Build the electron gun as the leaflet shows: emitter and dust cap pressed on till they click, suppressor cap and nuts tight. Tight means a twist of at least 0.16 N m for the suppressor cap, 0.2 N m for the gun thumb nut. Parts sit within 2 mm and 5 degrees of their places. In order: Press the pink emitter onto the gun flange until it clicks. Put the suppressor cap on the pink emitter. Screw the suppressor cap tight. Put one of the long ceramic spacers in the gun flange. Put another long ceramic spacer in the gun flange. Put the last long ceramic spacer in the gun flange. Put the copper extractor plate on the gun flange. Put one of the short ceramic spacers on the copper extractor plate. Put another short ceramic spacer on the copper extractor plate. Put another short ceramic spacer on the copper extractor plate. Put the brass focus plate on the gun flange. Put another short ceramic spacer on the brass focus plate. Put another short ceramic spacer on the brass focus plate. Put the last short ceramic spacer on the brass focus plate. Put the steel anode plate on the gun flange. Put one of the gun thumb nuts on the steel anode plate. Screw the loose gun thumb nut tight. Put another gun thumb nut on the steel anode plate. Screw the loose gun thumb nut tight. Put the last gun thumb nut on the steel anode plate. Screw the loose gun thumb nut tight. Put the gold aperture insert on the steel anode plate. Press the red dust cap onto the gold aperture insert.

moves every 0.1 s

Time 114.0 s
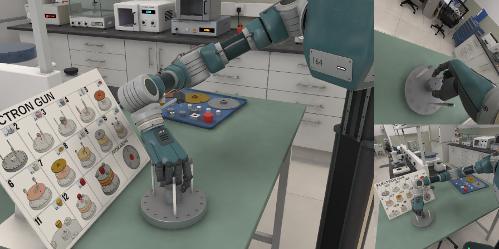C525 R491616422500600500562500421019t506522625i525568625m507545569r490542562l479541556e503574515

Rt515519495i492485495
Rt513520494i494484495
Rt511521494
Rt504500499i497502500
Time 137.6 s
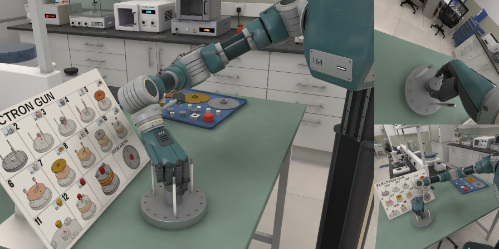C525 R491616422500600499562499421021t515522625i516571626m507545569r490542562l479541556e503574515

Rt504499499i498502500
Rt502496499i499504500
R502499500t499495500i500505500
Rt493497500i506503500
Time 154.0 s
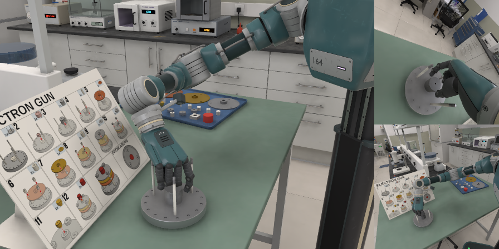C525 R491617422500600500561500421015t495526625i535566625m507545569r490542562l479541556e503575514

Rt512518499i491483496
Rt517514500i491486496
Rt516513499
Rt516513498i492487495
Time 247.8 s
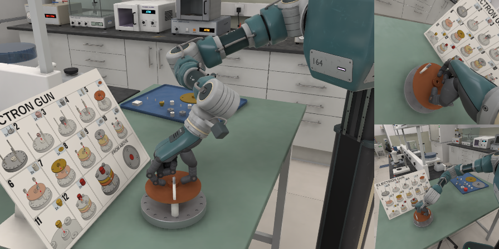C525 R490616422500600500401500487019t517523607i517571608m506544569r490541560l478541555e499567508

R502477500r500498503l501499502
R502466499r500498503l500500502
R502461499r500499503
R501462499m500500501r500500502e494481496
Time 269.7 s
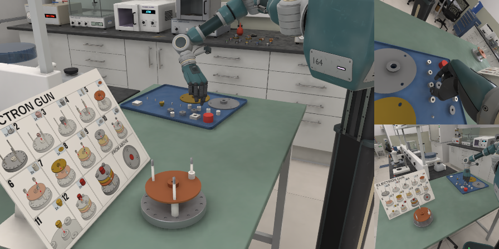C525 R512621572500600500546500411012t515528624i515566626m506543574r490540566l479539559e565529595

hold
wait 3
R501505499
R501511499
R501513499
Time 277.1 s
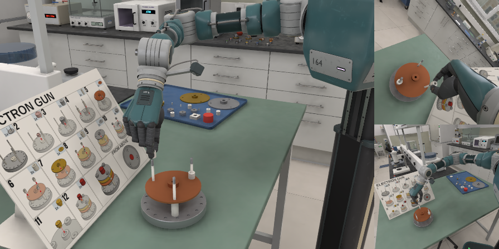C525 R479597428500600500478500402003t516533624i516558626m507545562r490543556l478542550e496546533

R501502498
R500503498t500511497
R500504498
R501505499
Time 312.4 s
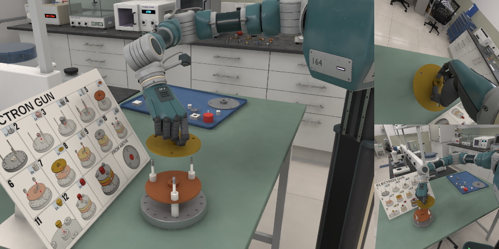C525 R491596433500600500553500415011t516528607i518563609m506545563r490543556l478542551e496546531

R499499472500491500500
R500501476500494500500
R500504482
R501506488499499501500
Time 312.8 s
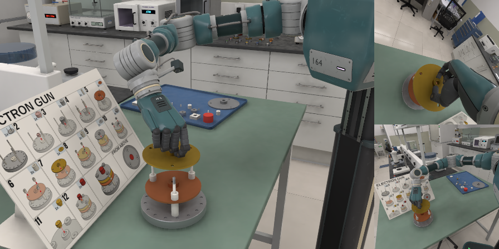C525 R490598423501600500561500421011t516528607i518563609m506545563r490543556l478542551e494547518

R501504494e500502494
Re499498496
hold
hold
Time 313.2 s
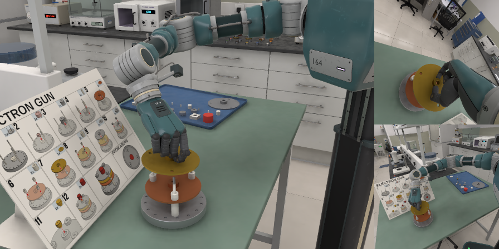C525 R490599421500600499562500421011t516528607i518563609m506545563r490543556l478542551e494547517

hold
hold
R503499500
R503499501
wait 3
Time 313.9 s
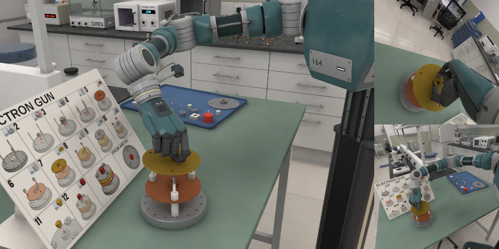C525 R490599422500600499562500421011t516528607i518563609m506545563r490543556l478542551e494548517

R502498500501500500500
hold
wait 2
R503499499
R504500500
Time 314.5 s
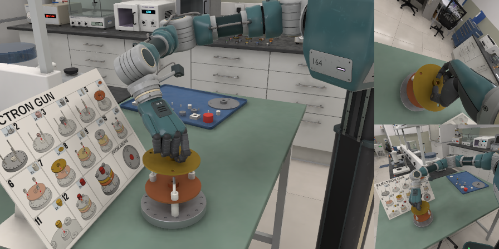C525 R490599422500600500562500421011t516528607i518563609m506545563r490543556l478542551e494547517

R504502500
R502503500
R502503499
R502503499
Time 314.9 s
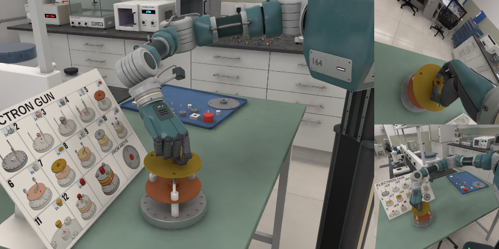C525 R491601422500600500562500421011t516528607i518563609m506545563r490543556l478542551e494548517

R502503500
R501503500
R501503500
R502497500
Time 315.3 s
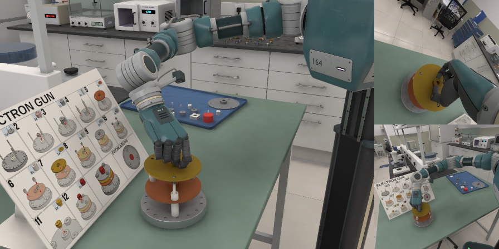C525 R491603422500600500562500421011t516528607i518563609m506545563r490543556l478542551e495550517

hold
hold
hold
hold
hold
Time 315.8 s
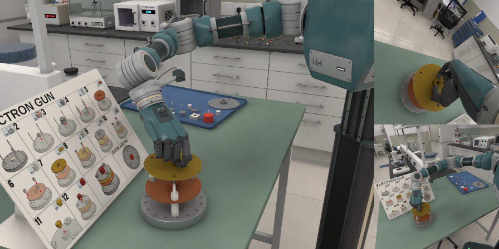C525 R491602422500600500562500421010t516528607i518563609m506545563r490543556l478542551e494549517

R502499500
R502500500
R502502500t501510495i503484490
R502503500
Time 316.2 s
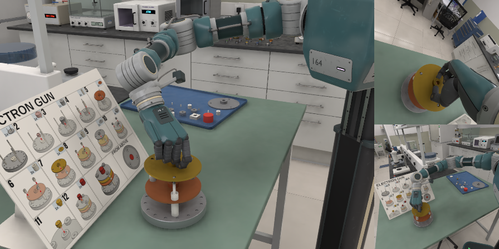C525 R491603422500600500562500421011t516528607i518563609m506545563r490543556l478542551e495550517

R502503500
hold
hold
hold
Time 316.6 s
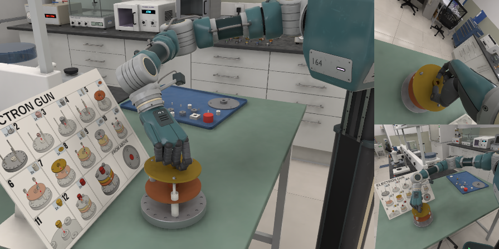C525 R491604422500600500562500421011t516528608i518562609m506545563r490543556l478542551e495550517

R502505500
R502511500
R502513500
R502511500
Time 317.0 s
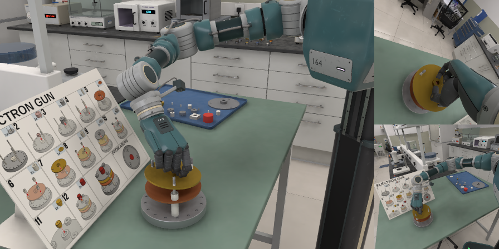C525 R491609422500600500562500421011t516528608i518562609m506545563r490543556l478542551e495552517

R502506500
R502501500
hold
hold
R502499500
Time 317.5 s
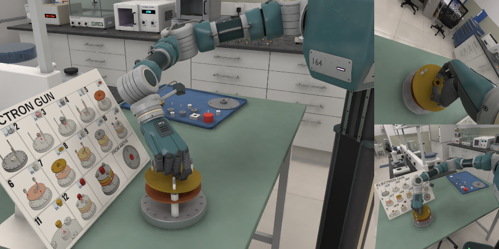C525 R491610422500600500562500421011t516528608i518562609m506545563r490543556l478542551e495553517

R502501500
R502502500
R502503500
R502497500
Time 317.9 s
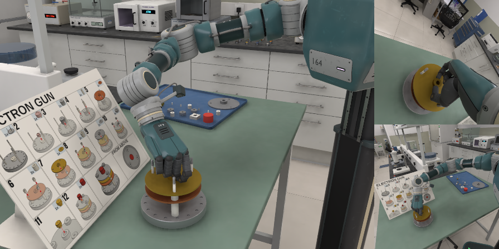C525 R491612422500600500562500421011t516528608i518562609m506545563r490543556l478542551e495554517

hold
hold
hold
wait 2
R502498500t501507498i502489494
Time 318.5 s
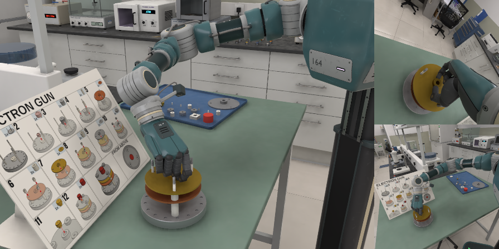C525 R491611422500600500562500421011t516528608i518562609m506545563r490543556l478542551e495554517

Rt500502499i500497499
Rt500499500i500501500
Rt500498500i500502500
R501498500t500497500i500502500
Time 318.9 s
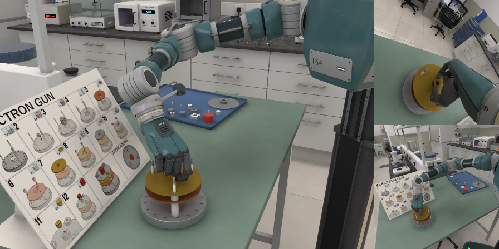C525 R491611422500600500562500421013t515527608i518564609m506545563r490543556l478542551e495554517

Rt500497500i500503500
Rt500494500i499507499m500499503r500499502l500499501
Rt501497499m500499506r500498506l501498505
R501500499t501499499r500499504l500498503
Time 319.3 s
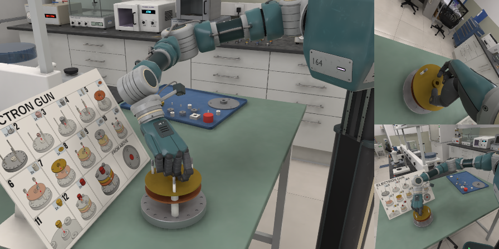C525 R491611422500600500562500421021t516522608i517570608m506543567r490541559l478541554e495554517

Rt501501499m500500506r500497504l501498505
Rt501501499m500500506r500499505l501499504
Rm500500505
Ri500499500
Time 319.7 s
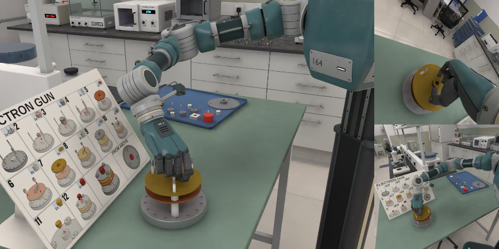C525 R491611422500600500562500421020t517523607i517571608m506543573r490540564l479539558e495554516

Rr500500502l500500502
R501494499m500500501
R501483499r500500501l500500501
R502471500
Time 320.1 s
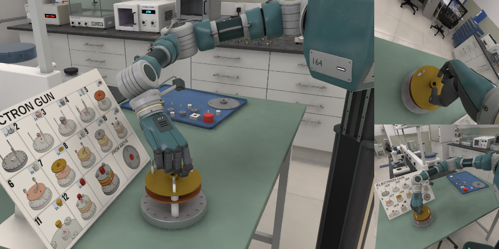C525 R490606422500600500562500421019t517523606i517570608m506543574r490540566l479539560e495553517

R502463500
R501464499
R502473499e498486500
R502485500
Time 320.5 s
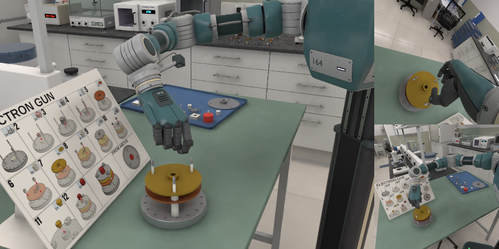C525 R491593422500600500562500421019t517523606i517570608m506543574r490540566l479539560e494546517

R501494500
hold
hold
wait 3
R503499499
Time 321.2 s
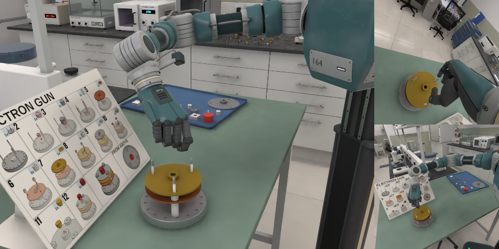C525 R490592422500600500562500421019t517523606i517570608m506543574r490540566l479539560e494545517

hold
hold
R501500500
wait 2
Rt500498504i499504506
Rt501489513i498515514
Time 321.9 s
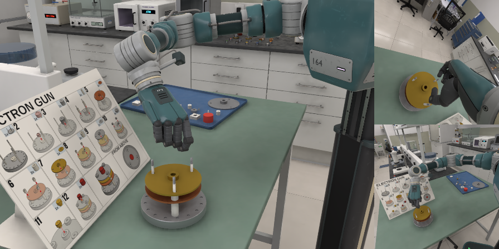C525 R491592422500600500562500421020t517523607i517571609m506543574r490540566l479539560e494545517

Rt502477517i498527516
Rt498469512i499530509
Rt499476505i501519502
Rt498488500i501508499
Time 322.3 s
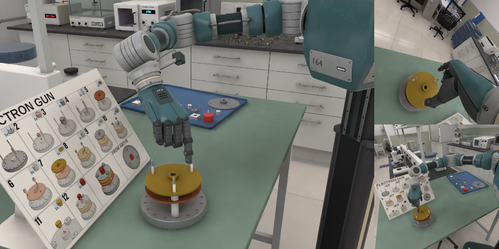C525 R491592422500600500562500421066t516492624i515604624m506543574r490540566l479539560e494545517

Rt499495499
hold
R502499500t499505501i500498501
R503499505t500511501i500492501
R505499513500499500500t500511501i500489501
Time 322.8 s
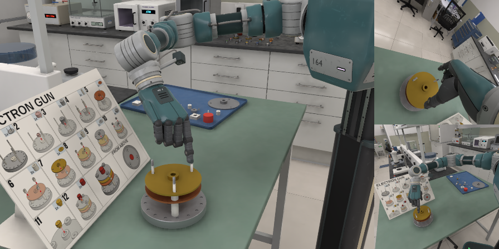C525 R491592423500600500562500421065t515494624i515602625m506543574r490540566l479539560e494545518

R509500528t500512500i500488501
R513500541500499500500t500511500i500487500
R515499549500498500500t500512500i500487500e510497548
R516499552500498500500t500513500i500488500
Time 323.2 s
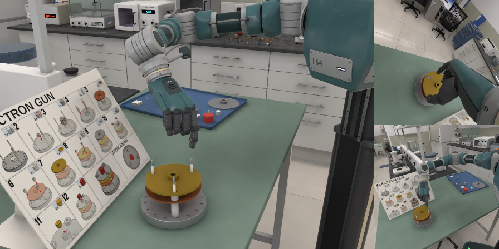C525 R496592439500600500563500423042t516508625i515585625m506543574r490540566l479539560e497545535

R516499552500498500500t500512500i500488500
R516500552t500510500i500488500
R516500553501498499500t500509500i500488500
R516500553501497500500t500508500i500495500
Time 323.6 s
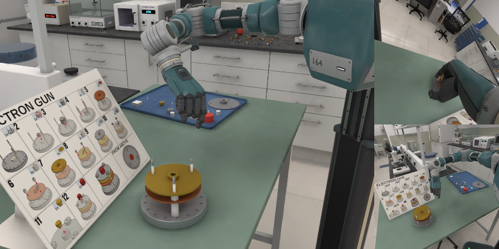C525 R502592462500600499565500424022t515521625i515571625m506543574r490540566l479539560e507544557

R515500553501497500500t500503500i500495500
R515499553t500504500
R516499552501498499500t500502499i500496499
R516500552t500511497i501489497m500500498r500501498l500500498
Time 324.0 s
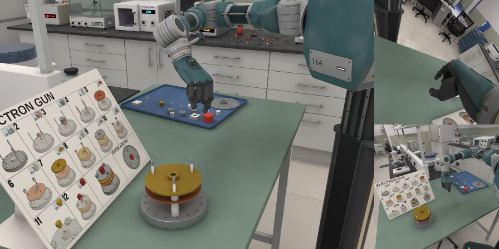C525 R509592486500600500568500426014t516526625i515567625m506543574r490540566l479539560e522540575

R515500552500498500500t500502499i500498499m499500500r500501500l501500500
R515500553500497500500t500509498i501492498m500500498r500500499l500500499
R516500553501498500500t501514496i502487496m500500497r500500497l501500497
R516499553501498500500t502519494i503482494r500500497l501500497e548485522
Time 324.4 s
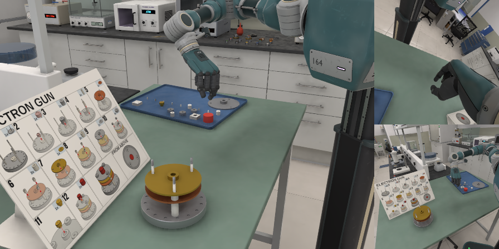C525 R515592509500600499570500428000t516536622i517557623m506543572r490540564l479539558e543533589

R516499552501498500500t499492503i498509503m500500502r500500502l500500501
R515500552501498500500t499487504m500500502r500500502l500500502
R515502553501497499500m500500502r500500502
R515504553501497499500m500500501r500500501l500500501
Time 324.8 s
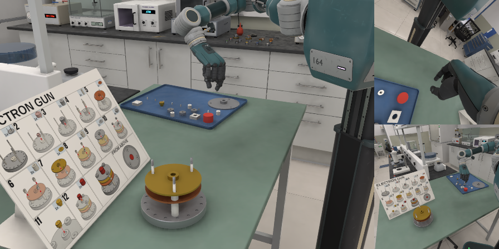C525 R522592533500600499572499431009t515530624i515564625m506543573r490540565l479539559e564527595

R515508552501498500500
R514514550501498500500i500501500m500500501
R512525544501498500500e518496500
R509535535e506502500
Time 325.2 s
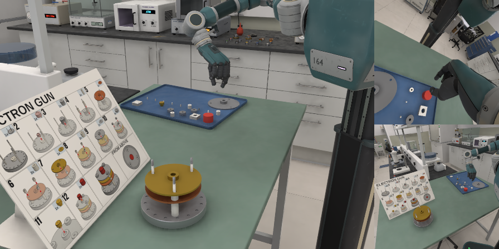C525 R528599555500600499574499433012t515528625i515565626m506543574r490540566l478539559e577523596

R506543521
R503546509
R501538502
R500525499
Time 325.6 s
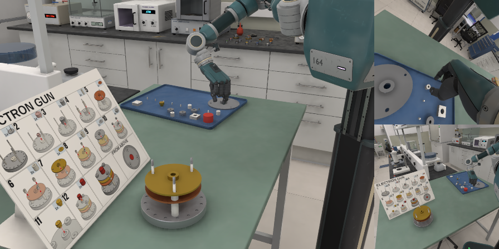C525 R530618561501600499574499433012t515528625i515566626m506544574r490540566l478539559e572525596

R500512499
R501503499
hold
hold
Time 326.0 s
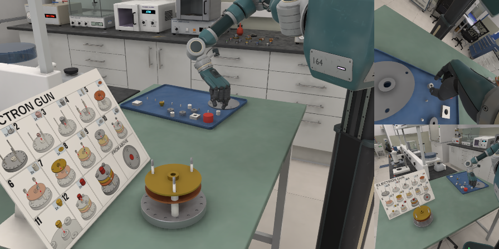C525 R530621561500600500574500433012t515528625i515566626m506544574r490540566l478539559e570525596

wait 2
R499500498
R499499498
R499499498
hold
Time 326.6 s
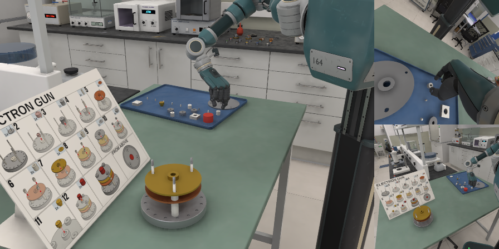C525 R529621560500600500574500433012t515528625i515566626m506544574r490540566l478539559e570525596

hold
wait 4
R501506500
R501512501
R500513501
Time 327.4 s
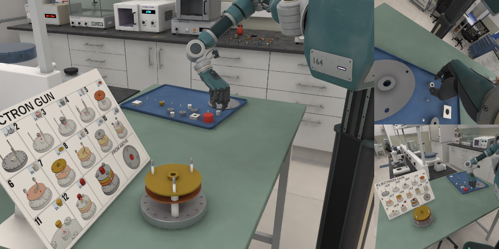C525 R530623561500600500574500433012t515528625i515566626m506544574r490540566l478539559e569526596

R499511500
hold
R501501499
R501500499
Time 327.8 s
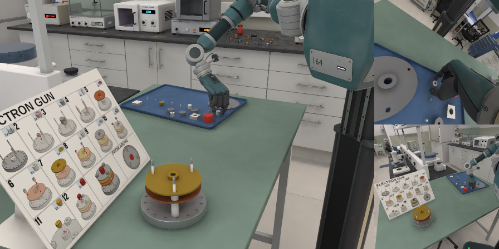C525 R529626561500600500574500433012t515528625i515566626m506544574r490540566l478539559e567527595

hold
Rt500504500i500497500
Rt500506500i501495500
Ri501494500
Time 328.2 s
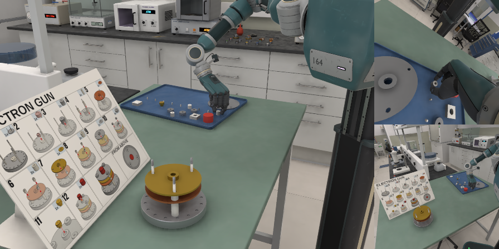C525 R529627561500600500574500433007t515532625i516562626m506543574r490540566l478539559e567527595

Rt500505500i501494500
Rt500505500i500494500
Rt500504499i500496499
Rt501508497i501493497m500500498r500500498l501500498
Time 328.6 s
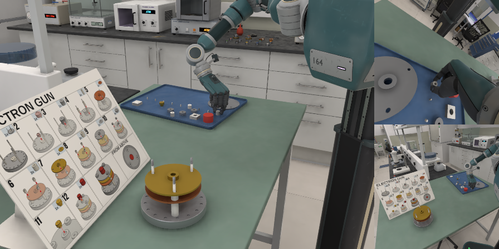C525 R529626561500600500574500433004t515533625i516560626m506543574r490540566l478539559e567527595

Rt501512495i502489495m500500497r500500497
Rl501501497
Ri502488496m500500497r500500497
Rt500509497i501490497m500500497r500500497l501500498
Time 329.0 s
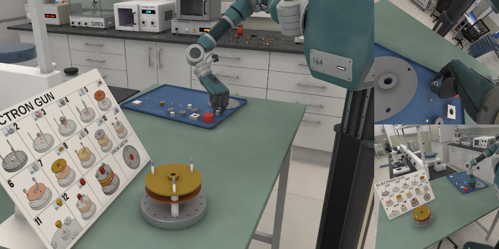C525 R529627561500600500574500433002t515535624i516559625m506544571r490540562l479540556e567527595

Rt500506499i500494499m500500497l500500498
Rt500505499i500495499m500500497r500500497l500500498
R500498499m500500497r500501498
R500490499l500501499
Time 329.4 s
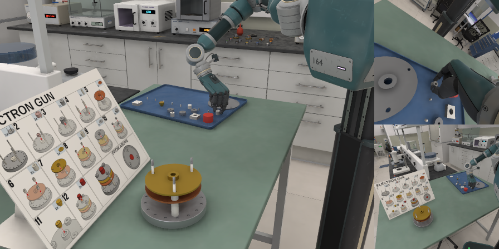C525 R529626561500600500574500433003t515534624i516560626m507544567r490540559l479540554e567527596

R501479499i501494498r500502500
R501466499e518496501
R500456498e522495501
R498450492e517494500
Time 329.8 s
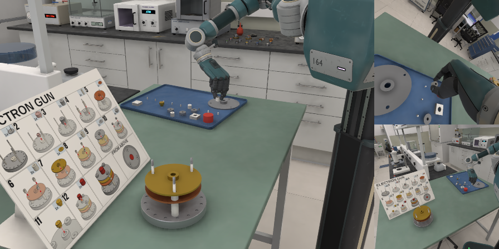C525 R529610561500600500574500433003t515534624i516559626m507544566r490542559l479541554e575524596

R496450485t500507498i501493498r500500499e511496500
R491459473500502499500t500508498i501492498m500501499l500500499
R486470463500506499500t501510497i502491497m500501498r499501498l500501498
R483482456500511500500t502511497i502490497m500501498r499501498
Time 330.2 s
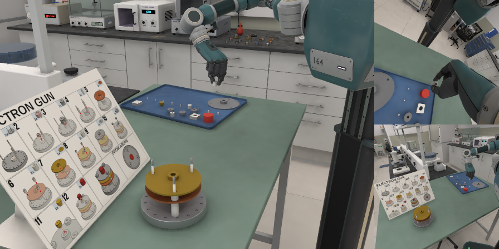C525 R524594548500600500570500429003t515534624i516559626m507545565r490542558l478541552e575524596

R483491452500514500500t502511497i502489496m500500498
R482496449499515500500m500500498r500500498l500500499
R481499447499513500500
R481500446499512500500
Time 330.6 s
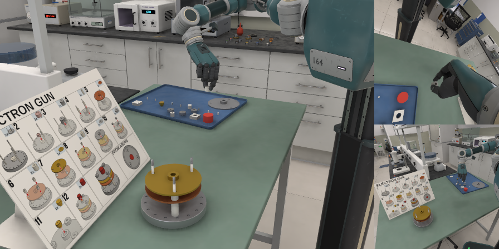C525 R516592527500600500554500416002t515534624i516558625m507545563r490543556l478541551e563527595

R481500446499512500500
R481500446499512500500
R482500446500512501500
R482500446499512501500
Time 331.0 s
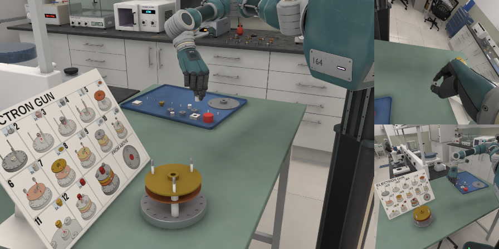C525 R507592504501600501538500408002t515534624i516558625m507545563r490542556l478541551e545532590

R482500446499512501500
R481500447499512501500
R481500447499512500500
R482500447499512500500e462509470
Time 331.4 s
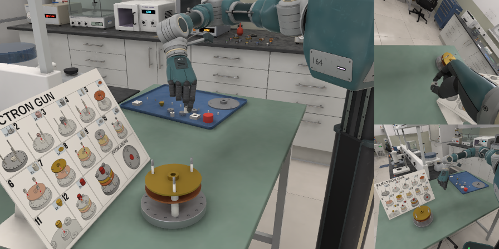C525 R499592481501600500521500402002t515534624i516558625m507545563r490542556l478541551e527539579

R482500446500512501500e463509466
R482499446500512501500e465508463
R482500447499512501500
R481500447499512501500
